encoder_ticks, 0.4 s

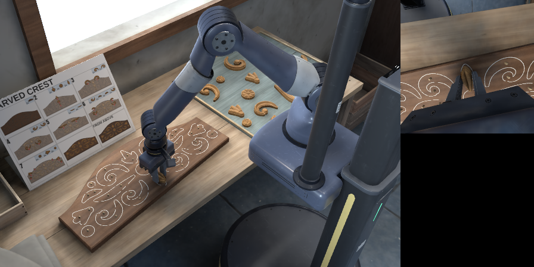R joints -57 59 83 0 38 -132, 316 402 52, -1 -1 -100, -16 99 -1, 25. Torso joints 572. Base. Camera -441 916 1136, 53 -48 -70, -67 -74 0
1394,2719,2998,2050,2482,545,25,572,0,0,2048

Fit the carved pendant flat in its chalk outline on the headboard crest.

1394,2734,2992,2050,2471,545,0,572,0,0,2048
